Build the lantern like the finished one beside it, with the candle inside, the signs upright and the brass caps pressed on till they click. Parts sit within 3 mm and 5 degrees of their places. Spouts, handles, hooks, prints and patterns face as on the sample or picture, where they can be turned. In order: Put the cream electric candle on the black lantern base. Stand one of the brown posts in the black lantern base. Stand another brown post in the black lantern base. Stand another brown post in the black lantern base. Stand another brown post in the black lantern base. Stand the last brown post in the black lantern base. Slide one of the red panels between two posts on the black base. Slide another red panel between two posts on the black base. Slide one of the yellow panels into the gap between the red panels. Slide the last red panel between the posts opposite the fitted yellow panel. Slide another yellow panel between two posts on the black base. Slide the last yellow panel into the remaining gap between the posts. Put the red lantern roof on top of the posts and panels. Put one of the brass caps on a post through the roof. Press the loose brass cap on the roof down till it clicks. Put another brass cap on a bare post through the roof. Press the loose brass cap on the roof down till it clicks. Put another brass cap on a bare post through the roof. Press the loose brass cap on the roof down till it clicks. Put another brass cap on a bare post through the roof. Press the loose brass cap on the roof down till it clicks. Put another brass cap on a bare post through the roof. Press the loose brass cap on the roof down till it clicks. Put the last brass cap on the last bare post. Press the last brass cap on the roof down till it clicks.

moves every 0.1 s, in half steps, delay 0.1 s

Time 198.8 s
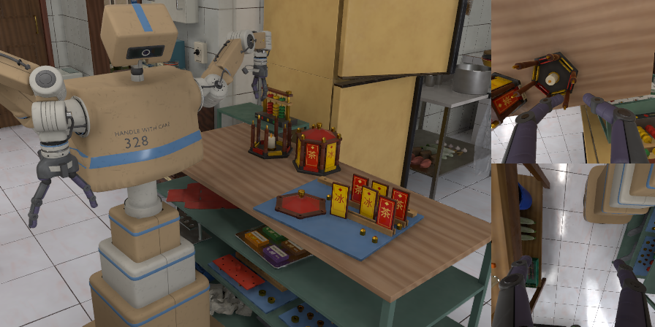C523 R399634500500600500574500567126t500426646i500574647e350546520 L524636778500600499452501588029t500524646i500477647e502567718

B527498500
B535498500
B541497500
B545496500
B549496500
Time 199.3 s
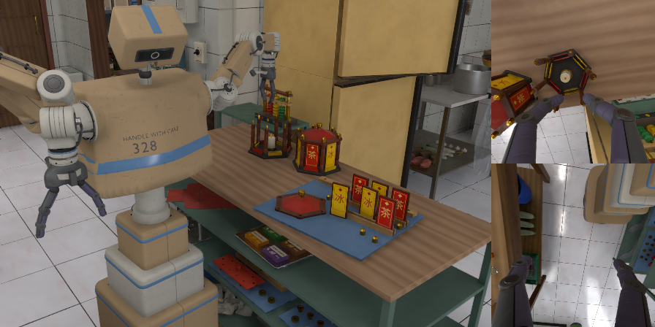C523 R409634488500600500574500567126t500426646i500574647e359546507 L534636766500600499452501588029t500524646i500477647e512567706

B552496501
B553496501
B554496500
B553496500
B552496500
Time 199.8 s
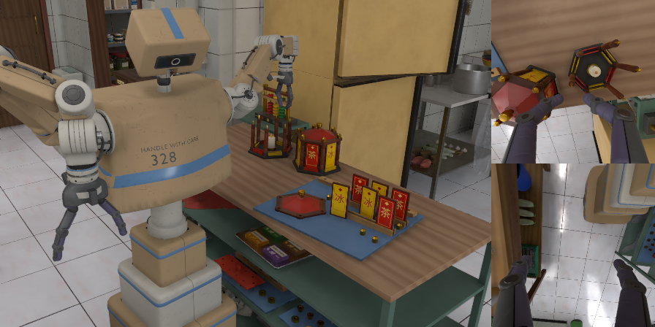C523 R426634466500600500574500567126t500426646i500574647e376546485 L550636744500600499452501588029t500524646i500477647e528567684

B548496500
B542497500
B538497500
B531497500
B524498500
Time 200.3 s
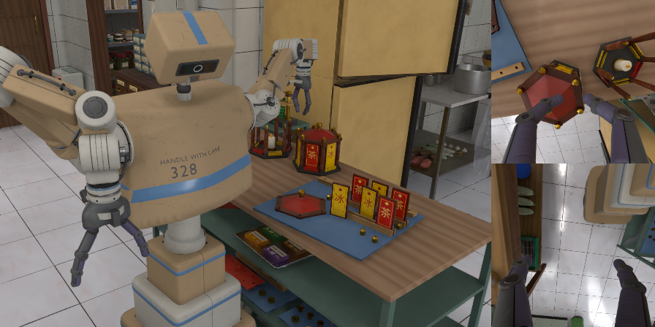C523 R441634446500600500574500567126t500426646i500574647e391546466 L566636724500600499452501588029t500524646i500477647e544567664

B516499500
B507500500
hold
hold
hold
